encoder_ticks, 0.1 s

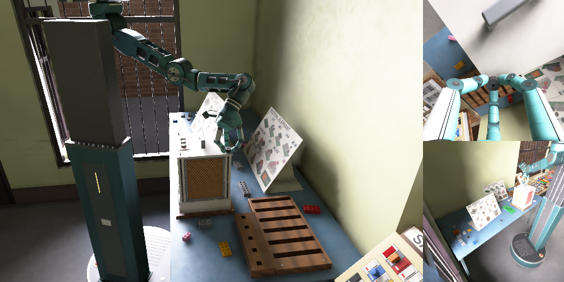R joints 99 58 36 -37 -110 -69, -64 -521 1057, -1 0 -100, 79 -61 0, 21, tips 0 -20 152, 16 9 152, -16 9 152. Torso joints 828. Base. Camera -1011 -712 1565, 86 23 -44, 26 -97 -1
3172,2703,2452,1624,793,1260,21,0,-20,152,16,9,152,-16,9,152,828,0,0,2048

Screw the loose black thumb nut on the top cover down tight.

3172,2692,2477,1617,798,1226,22,0,-21,152,17,10,152,-17,9,152,828,0,0,2048
